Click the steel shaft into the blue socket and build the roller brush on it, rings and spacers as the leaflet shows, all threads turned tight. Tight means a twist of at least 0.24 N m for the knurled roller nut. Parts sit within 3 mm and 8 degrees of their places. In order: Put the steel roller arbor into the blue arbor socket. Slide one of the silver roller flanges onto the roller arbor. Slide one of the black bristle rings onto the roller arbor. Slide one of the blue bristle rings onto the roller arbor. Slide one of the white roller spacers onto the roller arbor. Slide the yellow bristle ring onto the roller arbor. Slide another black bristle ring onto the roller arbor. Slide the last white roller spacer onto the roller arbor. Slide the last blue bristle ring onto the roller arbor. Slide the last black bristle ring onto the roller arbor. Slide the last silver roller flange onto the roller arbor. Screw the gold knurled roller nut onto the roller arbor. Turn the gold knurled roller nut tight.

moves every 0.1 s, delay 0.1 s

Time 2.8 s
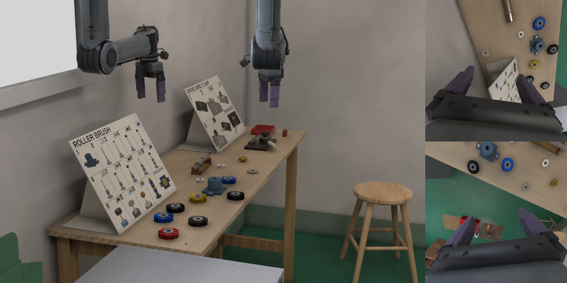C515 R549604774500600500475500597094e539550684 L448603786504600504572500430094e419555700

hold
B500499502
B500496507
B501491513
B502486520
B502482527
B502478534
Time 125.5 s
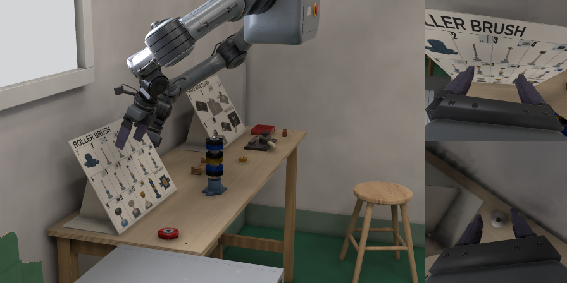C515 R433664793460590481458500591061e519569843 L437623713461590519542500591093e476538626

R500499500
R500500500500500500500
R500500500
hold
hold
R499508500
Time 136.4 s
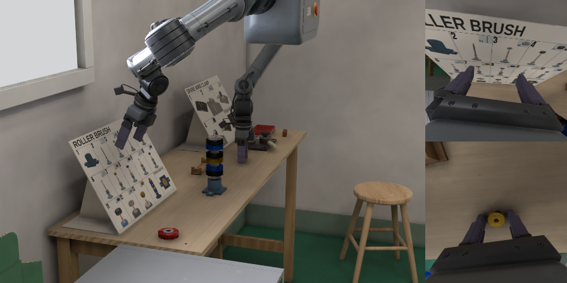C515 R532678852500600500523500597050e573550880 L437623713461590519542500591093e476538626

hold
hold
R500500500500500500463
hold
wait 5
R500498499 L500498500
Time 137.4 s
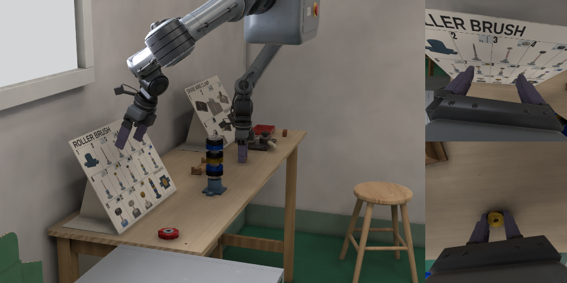C515 R532678852500600500523500597033e573550880 L437623713461590519542500591093e476538626

R500494499e500493500 L500494500e500494500
R499487500e500486500 L500488500e500487500
R499481501e500481500 L500482500e500481500
R500477500e501477501 L500477500e500479500
R500474500e502475502 L500474500e499477500
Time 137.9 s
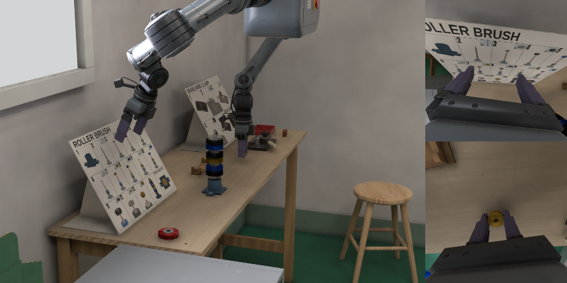C515 R532669852500600500523500597033e573542880 L437614713461590519542500591093e476530626

R500476500e501477501 L500477500e499479500
R500479501e501479500 L500480500e500480500
R500480500e500480500 L500480500e500480500
R500481500e500480500 L500480500e500480500
R500480500e500480500 L499480500e500480500
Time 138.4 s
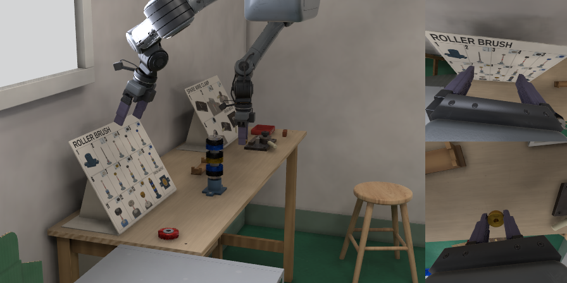C515 R532658852500600500523500597033e573532880 L437603713461590519542500591093e475521626

R500480500e500479500 L500481500e500480500
R500480500e500479500 L500480500e500480500
R500480500e500479500 L500480500e500480500
R500480500e501479500 L500480500e500480500
R500480501e501479500 L500480500e500480500
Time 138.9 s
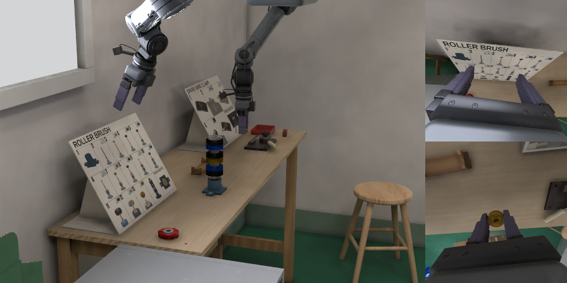C515 R532647852500600500523500597033e573521880 L437592713461590519542500591093e475509626

R500482500e500481499 L500482500e500481500
R500487500e498485498 L500488500e500484501
R500494500 L500495500
hold
hold
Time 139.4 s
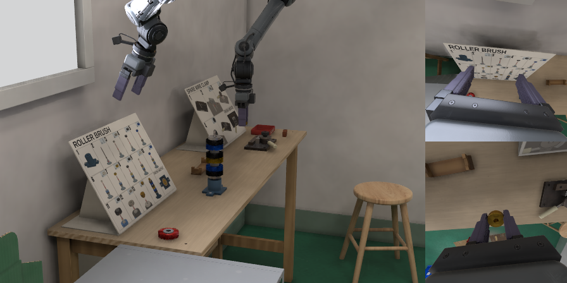C515 R532641852500600500523500597033e573513880 L437586713461590518542500591093e476501626

hold
hold
R499487497500499500500
R498476493500497500500
R495472483500495500500
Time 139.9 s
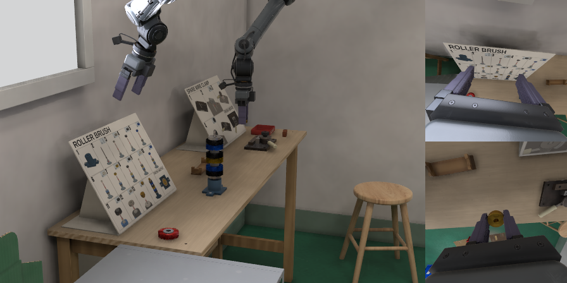C515 R531637851500600500522500598033e573511880 L437586713461590519542500591093e476501626

R492474470500493500500
R489479462500488500500
R487485457500485500500
R486489453500485500500
R486490450500485500500
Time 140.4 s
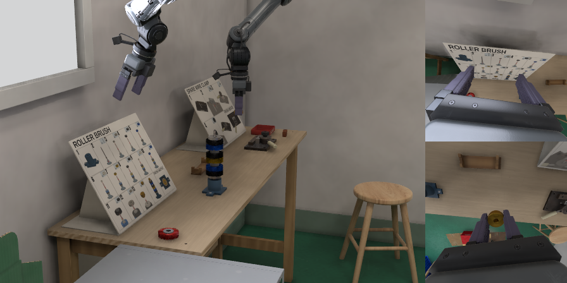C515 R525625830500600500499500600033e567514879 L437586713461590519542500591093e476501626

R485490449500485500500
R485490449500486500500
R485491449500486499500
R485492448500485499500
R485494449500486500500e459521465
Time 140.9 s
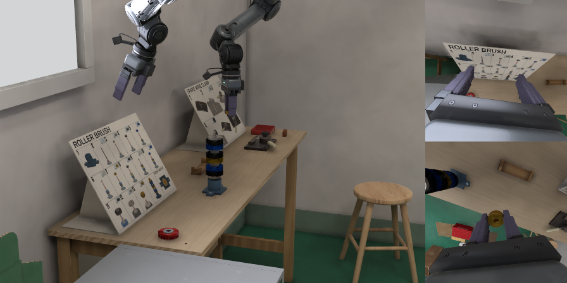C515 R517620804500600500473500596033e553526870 L437586713461590518542500591093e475501626

R485497449500487500500e459518462
R485500448500488500500e453511459
R485501447500490500500e446501457
R485503451500491500500e448494457
R487504455500491500500e462497458
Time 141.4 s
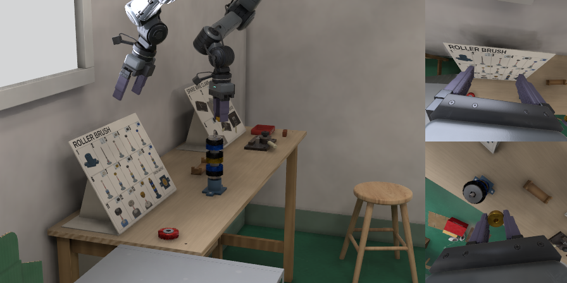C515 R508620776499600500452500588033e527533848 L437586713461590518542500591093e476501626

R490503465500492500500
R494502476500494500500
R497500489
hold
R500500500
